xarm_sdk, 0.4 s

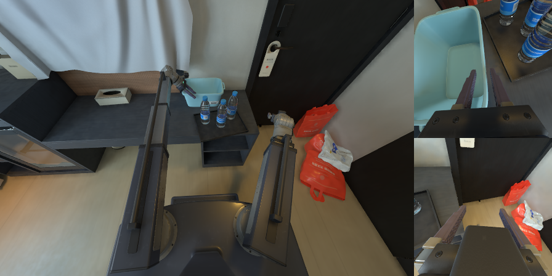R 592 -447 177, 74 -38 -56, -39 -91 10, 80. L 877 46 126, 5 -63 -77, -99 4 -10, 32. Camera 33 -4 762, 58 -3 -81, -5 -100 0
right.set_servo_cartesian([591.6, -447.4, 177.1, 169.8, -55.5, -14.7])
right.set_gripper_position(850)
left.set_servo_cartesian([876.7, 46.4, 126.0, -172.4, -38.8, -97.1])
left.set_gripper_position(338)

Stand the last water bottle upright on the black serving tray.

right.set_servo_cartesian([591.5, -447.3, 177.3, 169.8, -55.4, -14.7])
left.set_servo_cartesian([855.8, 62.9, 158.5, -173.0, -50.2, -97.2])
